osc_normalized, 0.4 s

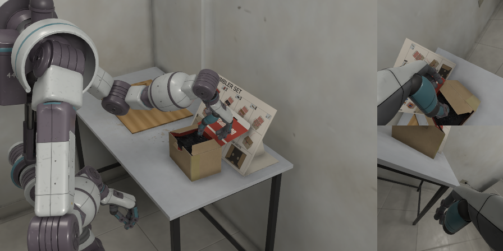R 170 -195 684, 1 -1 -100, 90 -43 1, 0, tips 19 63 143, 33 60 153, 4 63 154. L 570 -157 927, -22 39 -89, -92 21 32, 62, tips 21 -16 154, 33 -101 155, 9 -96 155. Base. Camera -301 -1492 1926, 43 74 -52, 86 -51 -1

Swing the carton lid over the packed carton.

[0.000, 0.000, 0.000, 0.000, 0.000, 0.000, 1.00, 0.001, 0.007, -0.001, 0.003, -0.009, 0.000, 0.000, 0.000, 0.000, 0.230, -0.270, -0.025, 0.275, 0.139, -0.179, 0.05, 0.000, 0.004, 0.000, 0.002, 0.007, 0.000, 0.000, 0.007, 0.000, 0.000, 0.000, 0.000]
